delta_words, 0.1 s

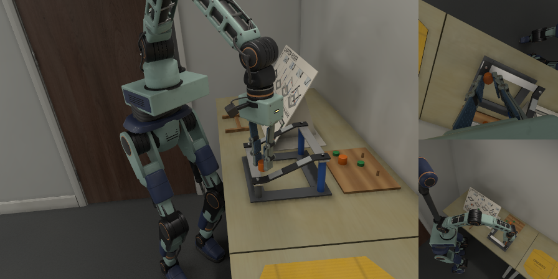R 92 452 724, 0 100 1, -66 -1 75, 24. Base. Camera 566, -5 46 89, 99 11 0

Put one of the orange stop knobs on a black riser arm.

R left 11 down 4 near 9 tipnear 1 close 24 B500500500
